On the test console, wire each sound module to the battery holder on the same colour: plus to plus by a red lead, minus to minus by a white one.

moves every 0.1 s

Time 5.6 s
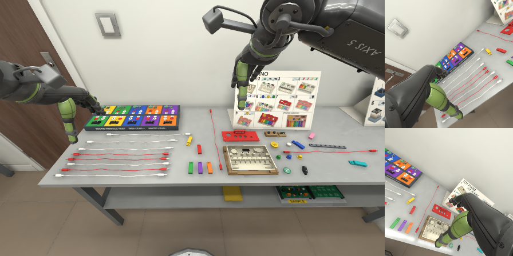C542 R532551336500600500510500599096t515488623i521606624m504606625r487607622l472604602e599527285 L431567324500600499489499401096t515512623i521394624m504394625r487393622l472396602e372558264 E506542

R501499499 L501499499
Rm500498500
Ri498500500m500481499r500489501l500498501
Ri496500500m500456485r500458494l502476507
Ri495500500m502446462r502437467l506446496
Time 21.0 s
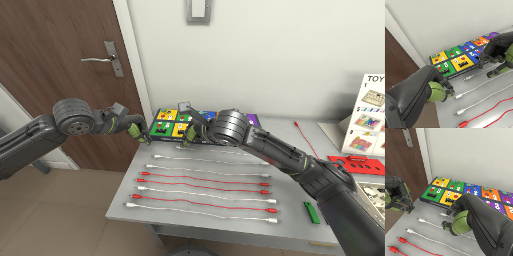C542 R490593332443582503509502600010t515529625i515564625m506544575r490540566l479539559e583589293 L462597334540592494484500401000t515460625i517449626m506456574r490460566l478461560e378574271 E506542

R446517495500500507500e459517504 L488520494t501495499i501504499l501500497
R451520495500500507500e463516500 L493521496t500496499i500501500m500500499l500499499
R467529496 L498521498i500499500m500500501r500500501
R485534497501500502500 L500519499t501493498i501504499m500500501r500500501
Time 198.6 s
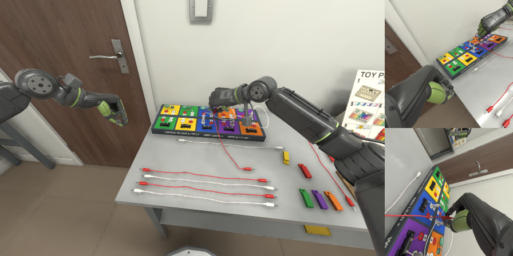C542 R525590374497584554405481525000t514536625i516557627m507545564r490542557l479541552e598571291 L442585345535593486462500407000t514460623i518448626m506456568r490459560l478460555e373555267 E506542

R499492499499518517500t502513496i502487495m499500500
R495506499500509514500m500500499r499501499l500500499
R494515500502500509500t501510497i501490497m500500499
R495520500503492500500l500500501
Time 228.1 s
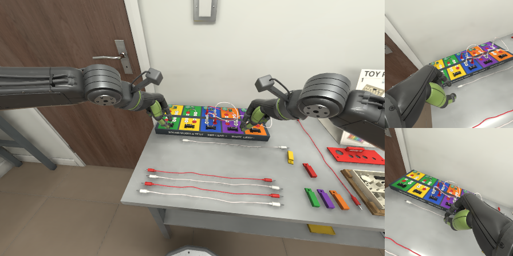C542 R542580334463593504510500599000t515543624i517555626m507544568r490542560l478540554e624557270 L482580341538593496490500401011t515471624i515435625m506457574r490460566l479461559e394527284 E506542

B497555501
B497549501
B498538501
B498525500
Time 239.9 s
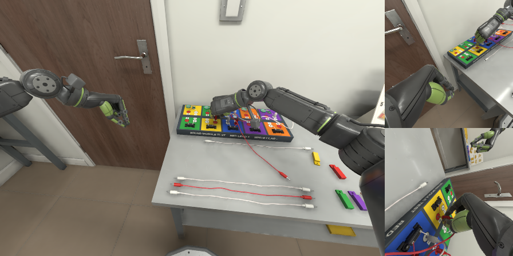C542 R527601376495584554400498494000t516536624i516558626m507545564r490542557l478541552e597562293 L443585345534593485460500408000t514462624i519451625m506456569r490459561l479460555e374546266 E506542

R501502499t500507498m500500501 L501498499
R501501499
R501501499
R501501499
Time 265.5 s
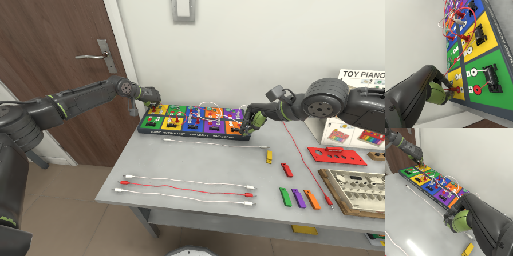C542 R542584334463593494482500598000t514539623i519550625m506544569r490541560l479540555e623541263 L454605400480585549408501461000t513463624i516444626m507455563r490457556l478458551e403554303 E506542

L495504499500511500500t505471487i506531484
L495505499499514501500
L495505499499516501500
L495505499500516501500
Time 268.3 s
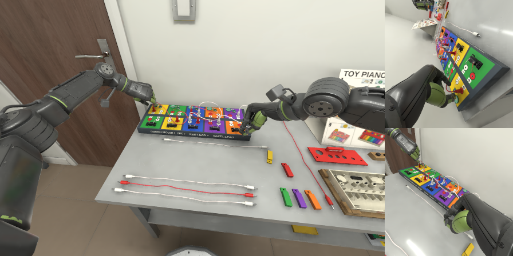C542 R542584334463593494482500598000t514539623i519550625m506544569r490541560l479540555e624540263 L452598394510585551402500519010t515471625i515434625m507458570r490459562l478461556e407558305 E506542

L498468485r500501505l500500503
L498479490i500501500m500500502r500500502l500500502
L499492496m500500502r500500501l501501502
L500499499l501500501
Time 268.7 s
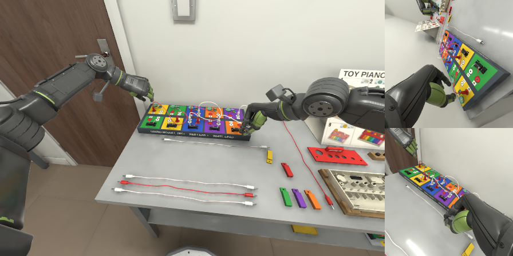C542 R542584334463593493482500598000t514539623i519550625m506544569r490541560l479540555e624540263 L451591391510585551402500519010t515471625i515435626m507457573r490460566l479461559e403555303 E506542

Ll500500501
Ll500500501
hold
R488501496500501501500t500502499i500503500r500500501 L499496491496496498500t500494500i501506500
R467504490500503503500t500495500i499509501m500500502r500500502l500500502 L497491478489487494500
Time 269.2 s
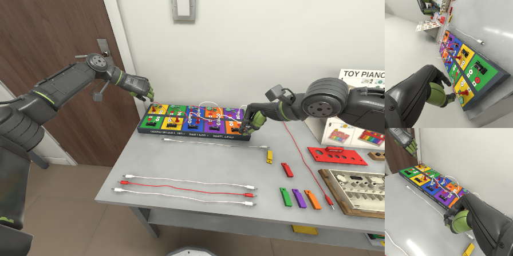C542 R541585334463593494483500598000t514539623i519550625m506544569r490541561l479540555e623540264 L451590390510586550401502517008t515469625i515436626m507457574r490460566l479461560e402555302 E506542

R450507486499504505500t500488501i499516502m500500505r499501503l501498503e482493525 L494486468485480491500t500494500i501506500e471491477
R444507484499504506500t500488501i497518501m500500505r499501503 L492485464483477491500t500494500i500506500e470489474
R445508484500504505500i497513500r500500502l500499502 L493486464482477491500t500494500i500506500e474490474
R446508485500504505500t501498500i498505498r500500502 L494488465482478490500t500494500i501506500
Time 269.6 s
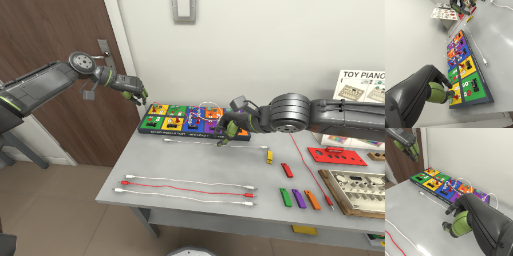C542 R518588328456590495488500599012t514527624i516565627m506544574r490542564l479538558e614538276 L448585376508595531402514483000t515461625i516444626m507457574r490460566l479461560e390551291 E506542

R447509485499504506500r500499501 L494491462482478490500t500497499i500504499
R446507484499505506500r500499501l500501501 L494492459483478491500t500494498i501507498m500499498r500500499l500500498
R446507484499505506500t500501501r500499501e456507534 L493500455483478491500m500500497r500500497
R446507484500504506500t500501501e452508531 L492508450483478491500m500500497l501500497
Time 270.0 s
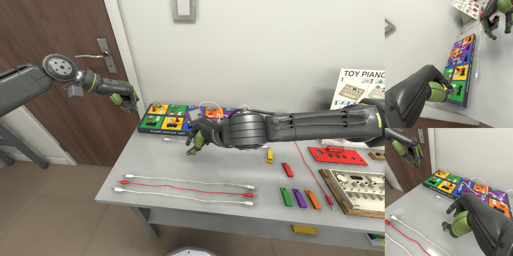C542 R495592321449586496494501600013t514527624i516567626m506544574r490540566l478539559e597541291 L445583358514598511416517448000t515459624i516447626m507456572r490460564l478461558e379550278 E506542

R447508485500504506500e449510527 L492515447484480491500m500500497r500500497l501499498
R447509484499505505500e445513524 L493520446485482492500r500499498l500499498
R447508484499505505500t500501500e443513520 L494522446485482493500m500500498r500499498
R447508484500504506500e443515515 L493522446486483493500l500500499
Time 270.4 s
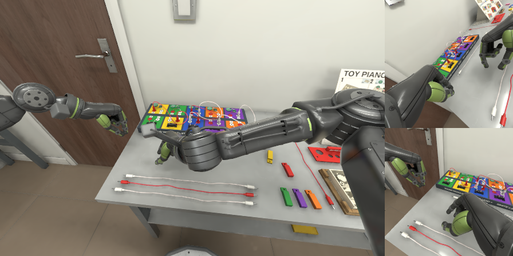C542 R472595315442582498501502600012t515528624i516567626m506544574r490540566l478539560e575545302 L442591335524597495437512423000t515459625i516448626m507456569r490459561l478460556e371554258 E506542

R448509485500504506500e443518510 L493524447486483493500
R449513485500504505500e445529506 L494527449487484493500
R460520487500503504500 L496531460490487494500
R478531492e476554497 L498536477494493497500
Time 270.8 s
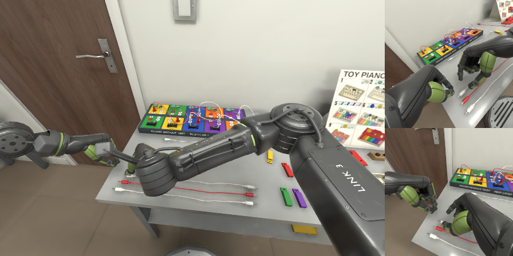C542 R451601309437577501506503600011t515529624i516567626m506544574r490540566l478539560e553556305 L439602314536592486458503410000t515459625i516448626m507457568r490459561l478460555e368558236 E506542

R493529498500501501500e494552496 L500530491497497499500i501504498
R500516500 L501515498
Lt501496498i501504499
L500499500
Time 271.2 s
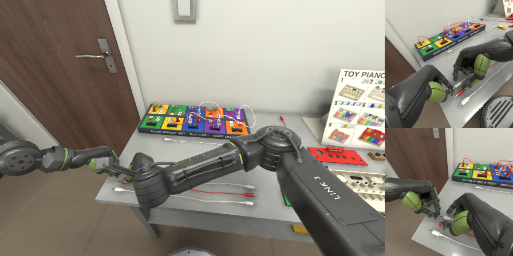C542 R448609309436577502507503600011t515529624i516567626m506544574r490540566l478539560e551569304 L439611311538591484460501408000t515458624i517447626m507457568r490459561l478460555e368558234 E506542

hold
hold
hold
R502499501 L502499501
R503500501
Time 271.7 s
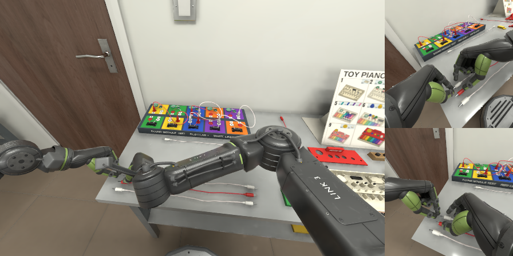C542 R448609309436577502507503600011t515529624i516567626m506544574r490540566l478539560e551569304 L439611312537591484460501408000t515459624i517448626m507457568r490459561l478460555e368558235 E506542

L502500501i500503499
hold
L501499500i501503499
Rt501503500i500497500 L501499500
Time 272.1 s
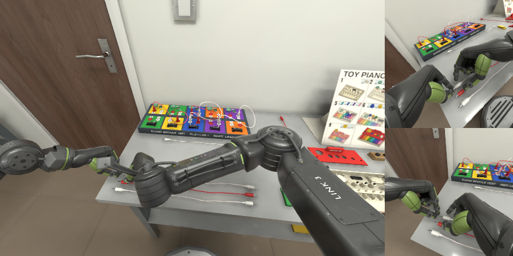C542 R449609309436577502507503600011t515529624i516566626m506544574r490540566l478539560e552569304 L439611312537591484460501408000t515459624i517448626m507457568r490459561l478460555e368558235 E506542

R501504503t501504499i500496499m500500499r500500499l501500499e501510498 L505503502
R501509506t500503500i500498500m500500501r500500501l501500500e502521496 L509508504t500496499
R501510506t500502499i500497499m500500499r500500499e502523495 L508510504
R501508503t500500501i500500501m500500501r500500501e501517496 L504508502
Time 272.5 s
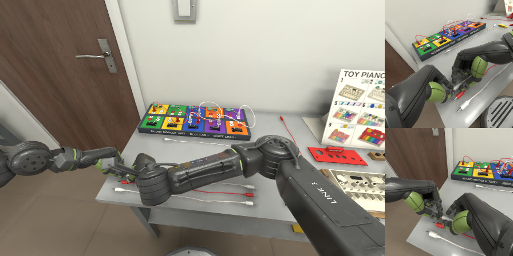C542 R449613311436577502506503600005t515533624i516563625m506544574r490540566l479539559e553576302 L442614313537591484460501409000t515459624i517448626m507457568r490459561l478460555e368558238 E506542

R501507501t500502499i500498499m500500499r500500499e500513496 L501507500
R501507499t500499500i500501500m500500501r500500501e500513496 L501507499
Rt500499500e499509497
L501501500
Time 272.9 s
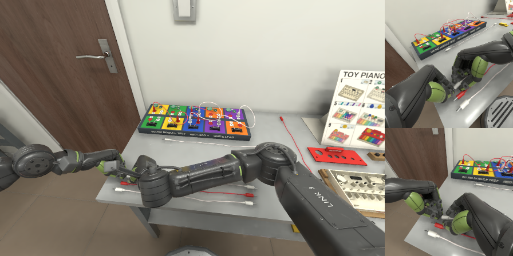C542 R449615311436577502507503600005t515533624i516562625m506544575r490540566l479539560e553581301 L442617313538591484460501408000t515459624i517447626m507457568r490459561l478460555e368558240 E506542

Rt500501500i499500500m500500499r500500499 Lt500496499i500504499
Rt500502499i500498499m500500497r500500497l500500498
Rt500504499i500496499 Lt500495499i500505498
R500501500t500507498i501492498m500500497r500500497l500500497
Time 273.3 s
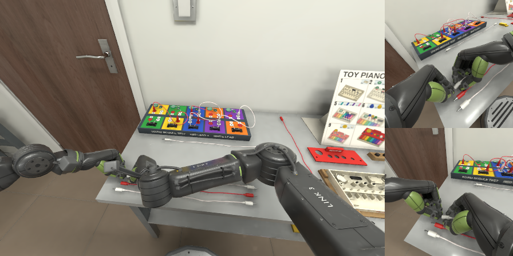C542 R449615311436577502507503600001t516535623i516559624m507544572r490540564l479539558e553581301 L442617314538591484460501408000t516459624i517448626m507457568r490459561l478460555e368558240 E506542

R500500500t500509497i501491497m500500497r500500497e498507498
Ri501491497m500500497r500500497l501501498e498508497
Rt500508498m500500497r500500497l501501498
Rt500506499i501493498m500500497r500500497l501501498
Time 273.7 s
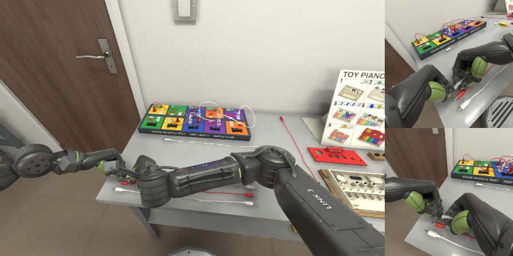C542 R448615311436577502507503600000t516536623i516558624m507544568r490540560l479540555e553583300 L442617314538591484460501408000t516459624i517447626m507457568r490459561l478460555e368558240 E506542

Rt500502500i500497500m500500497l500500498
Rt500503499i501496499m500500497r500501498l500500498
Rt500505498i501494498m500500497r500501498l500500498
Rt500507498i501493498l500501498
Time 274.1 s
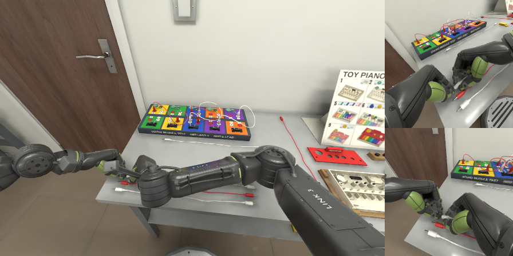C542 R448615311436577502507503600000t516536623i516558624m507544564r490541558l479540552e553583300 L442617314538591484460501408000t516458624i517447626m507457568r490459561l478460555e368558240 E506542

Rt500503499i500497499m500501498r500501499
Rt500505498i501495498 L501500500t500494498i501507498
R500499500t500508497i501492497r499501499 L494489500t501489496i502511496m500499499r500500499
R500496500t500507498i501494498r499501499 L486476503500499500500t501488496i502512496m500500497r500499497l501499498
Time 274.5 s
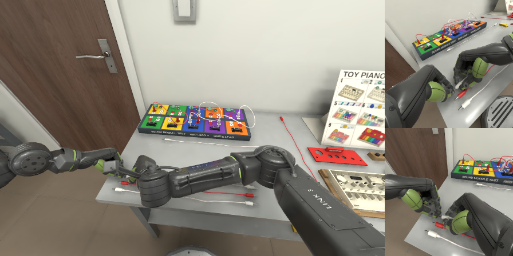C542 R448615311436577502507503600000t516536623i516557624m507545563r490542557l478541551e553583300 L440614314537591484460501408000t515458624i517448626m507456568r490459560l478460555e368558238 E506542

R500484500t500505499i501496499 L479468513500496500500t500496499i500504499m500500497
R501471500t500503500i500498500 L475467524500492501500i500503499l500499499
R504463500501498499500i500497499m500500501e500478507 L473467534500489501500t500497498m500500501r500500501
R508462501503496497500t501504499i501495498r500500501l500500501e505473508 L472468539500488501500m500500502l500501501
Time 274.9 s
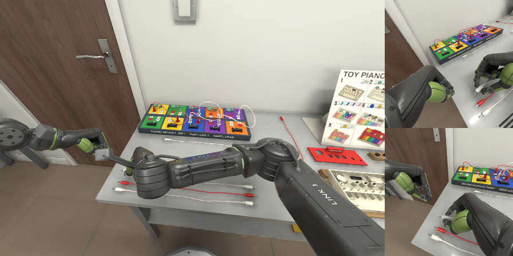C542 R449603311437577502505502600001t515536624i516558625m507545563r490542556l478541551e553578302 L429600326538592489472500404000t514460624i517449625m507456566r490458559l478459553e368558238 E506542

R518469504507489493500t501505499e518471507 L472470541500487501500t501496498i501501499m500500503r500501503l501501502
R529477506512483489500i501495499e532471505 L471470542500487501500m500500503r500501503l501501503
R535484507515479487500e540471502 L472470541500487502500m500500503
R536488506515478486500i500495499e542470499 L473470539500487502500t500496499r500500502
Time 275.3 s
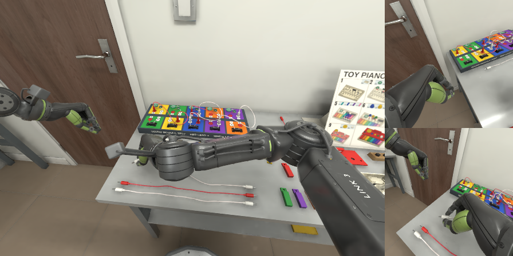C542 R462594314450586502479485596001t515536624i516558625m507545564r490542557l478541552e565565304 L416588344538592496491500400000t515461624i518450625m507456570r490459562l479460556e369556248 E506542

R535491506515478486500 L483480525501491501500m500500502l500500501e503496516
R535491505515478486500 L494492509
R535489505515478486500 Li500499500r500500501
R536491504515479486500 Lt500496499l500500501
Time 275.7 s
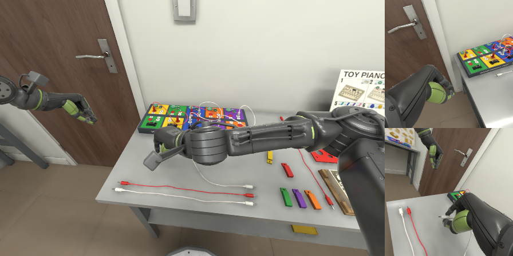C542 R477591316467594510445473579001t515536624i516558625m507545564r490542557l478541552e582553300 L413584349538593499497500400000t515461625i518450625m507456571r490459563l479460557e370555253 E506542

R536491505515479486500t501506498i501493498 Lm500500501
R535491505515478486500i501494498
R536491505515478485500 Li500498500r500500501
R536491504515478485500 Lt500497498
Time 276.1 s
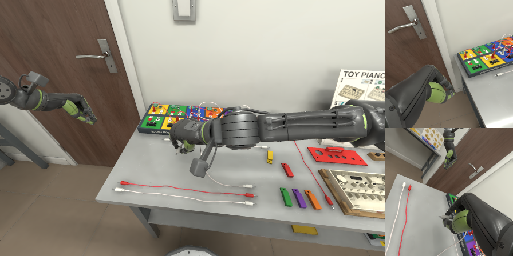C542 R493588319482596524418472551000t516536624i516558625m507545564r490542557l478541552e597543292 L413584349538593499496501400000t515461625i518450625m507456572r490459564l479460558e369555253 E506542

R536492504515478486500e527474475
R536492504515478486500t501507498i501493498 Lt500496499i500499500
R536492504515479486500t501505499i501495499 Lt500494498i500501499m500500499r500500499l500500499
R537492504515478485500t501506498i501494498 L500498499m500500498r500500498l500500498
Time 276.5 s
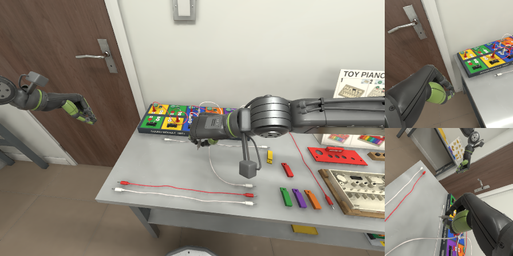C542 R508585322491591541403483517000t516536624i516558625m507545564r490542557l478541552e608533281 L413584349538593499496501400000t515461624i518450625m507456572r490459564l479460557e369555253 E506542

R537492504515478485500 Lt500495499i500499500
R535493504515479486500t501507498i501493498r500501499 Lt500495499i500500499r500500498
R523496503510486491500t501509497i501491497l501500499 Li500499500m500500499
R509498501t501507498i501493498m500500499 Lt500496498i500498500
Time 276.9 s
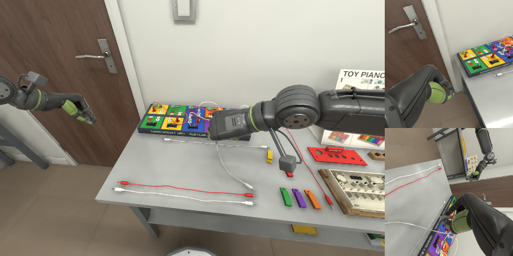C542 R519582324493584554400497491000t516536624i516558625m507545564r490543557l478541552e615533273 L412584349538593499496501400000t514461624i518450625m507456570r490459562l478460556e369555253 E506542

Rt501505499i501495498 Lm500500501r500500501l501500501
Rt500505499
Rm500500501 Lt500495498i500500499m499500500
Rl500500501 Lm500500499r499500499l500500499
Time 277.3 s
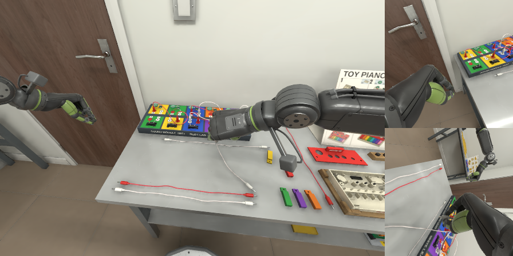C542 R519582324493584554400498491001t516536624i516558625m507545563r490543556l478541551e616533272 L412584349538593499497501400000t514461624i518450625m506456570r490459563l479460557e369555253 E506542

R502499499 Lm500500498
L502498498i500499500r500500498
R501500499 Ll500500499
R501500499 Lm500500499
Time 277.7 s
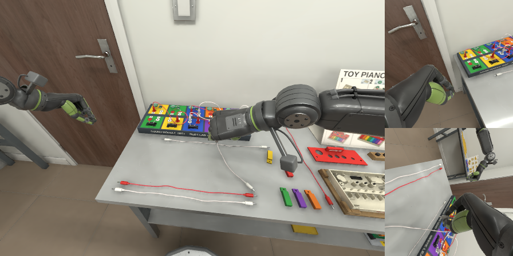C542 R520582324493584554400498491001t515536624i516558625m507545564r490543557l478541552e616533272 L413584348538593499497501400000t514461623i518450625m506456569r490459561l479460555e369555253 E506542

hold
hold
Lt500496499r500499500
B499504500
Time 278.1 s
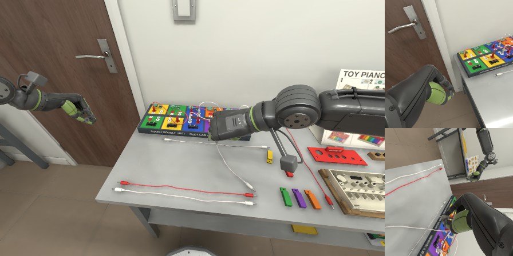C542 R520582324493584554400498491001t515536624i516558625m507545564r490543557l478541552e616533272 L413584348538593499497501400000t514461624i518451625m506456568r490459561l479460555e369555252 E506542

B496513500
B491525500
B487537500
L495500498 B484547500
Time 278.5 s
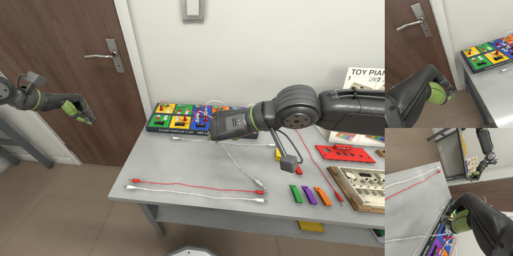C542 R519582324493584554400498491001t515536624i516558625m507545564r490543557l478541552e617533273 L412584348537593499497501400000t514462624i518451625m506456568r490459561l479460555e371555253 E506542

B482553500
B481556500
Li500498500 B481557501
Rt501506498r500499501 Lt500496498 B482555501
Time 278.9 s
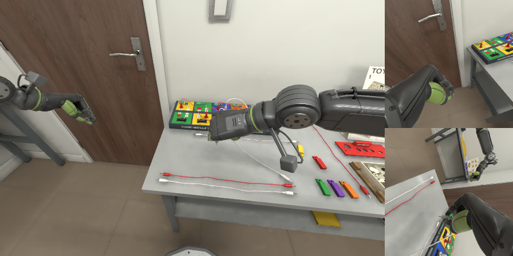C542 R520582324493584554400498491001t515536624i516558625m507545564r490543557l478541552e619533273 L413584348538593499497501400000t514461624i518450625m506456568r490459561l479460555e372555253 E506542

B484549500
B486540500
B490530500
B494518500
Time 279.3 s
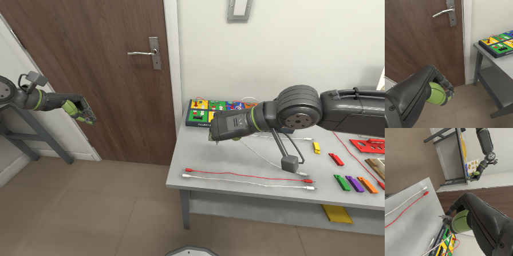C542 R521582324494584554400498491000t516536624i516558625m507545564r490542558l478541552e618533273 L413584348538592499497501400000t514461623i518450625m506456568r490459561l479460555e372555253 E506542

hold
hold
hold
hold
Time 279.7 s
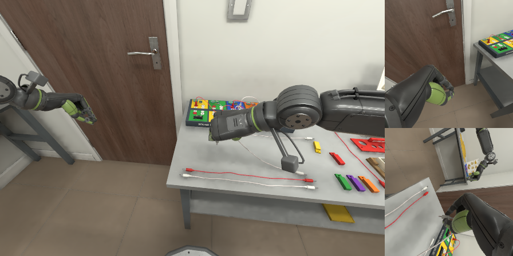C542 R520583324493584554400498491000t516536624i516558625m507545564r490542558l478541552e615533272 L413584348538593499496501400000t514461623i518450625m506456568r490459561l479460555e369555253 E506542

hold
hold
hold
hold
